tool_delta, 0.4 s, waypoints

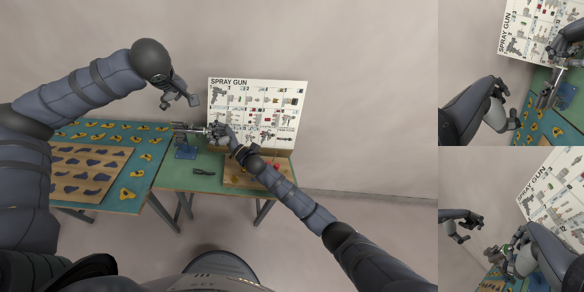R -51 377 419, -99 -8 11, 13 -26 96, 7, tips 18 30 106, 18 60 107, 7 44 73, -10 40 65, -21 39 59. L -164 272 443, -47 85 23, -44 0 -90, 18, tips 17 -24 106, 17 -70 107, 6 -43 75, -10 -40 66, -22 -39 60. Base. Camera 1395, 0 74 67, 100 0 0

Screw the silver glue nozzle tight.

R499497500499500603493t501508498i501492496m500500496r500500496l501501496 L499500501500500500499t500500500i500500500m500500500r500500500l500500500 B500500500
